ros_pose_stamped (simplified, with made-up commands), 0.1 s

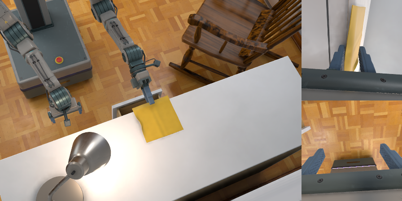R 692 -22 660, 0 0 -100, 0 -100 0, 110. L 828 308 843, 97 0 -25, 25 0 97, 27. Camera 1299 -22 2216, -32 22 -92, 39 92 9
right_pose: {position: {x: 0.6922, y: -0.0219, z: 0.6600}, orientation: {x: 1.000, y: -0.001, z: -0.001, w: 0.001}}
right_gripper: {position: 0.1100}
left_pose: {position: {x: 0.8277, y: 0.3078, z: 0.8433}, orientation: {x: 0.558, y: 0.559, z: 0.434, w: 0.434}}
left_gripper: {position: 0.0273}

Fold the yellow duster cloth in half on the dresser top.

right_pose: {position: {x: 0.6922, y: -0.0220, z: 0.6600}, orientation: {x: 1.000, y: -0.001, z: -0.001, w: 0.000}}
left_pose: {position: {x: 0.8278, y: 0.3081, z: 0.8432}, orientation: {x: 0.558, y: 0.558, z: 0.435, w: 0.434}}
left_gripper: {position: 0.0000}
